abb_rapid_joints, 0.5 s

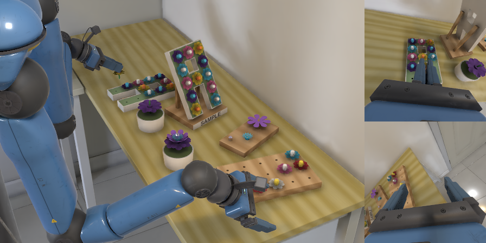R joints 9 0 122 18 -76 -170, 568 -229 129, 74 18 -65, -11 -92 -38, 94. L joints 87 -5 126 54 -98 122, 275 542 136, 81 13 -57, 16 -99 0, 8. Torso joints 685. Base. Camera 252 -1011 922, 13 82 -55, 98 -17 -2
T_ROB_R: MoveAbsJ [9.5,0.4,121.8,17.9,-76.0,-170.0], vmax, fine, tool0;
T_ROB_R: g_MoveTo 94.0;
T_ROB_L: MoveAbsJ [87.4,-5.2,125.5,54.5,-98.0,121.6], vmax, fine, tool0;
T_ROB_L: g_MoveTo 8.2;
Set_torso [685.2];
Set_base [0.0,0.0,0.0];

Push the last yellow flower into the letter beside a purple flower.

T_ROB_R: MoveAbsJ [9.4,0.4,121.8,17.9,-76.0,-170.0], vmax, fine, tool0;
T_ROB_L: MoveAbsJ [90.3,-4.8,118.2,53.6,-92.9,116.3], vmax, fine, tool0;
T_ROB_L: g_MoveTo 8.6;
Set_base [0.2,0.0,0.0];
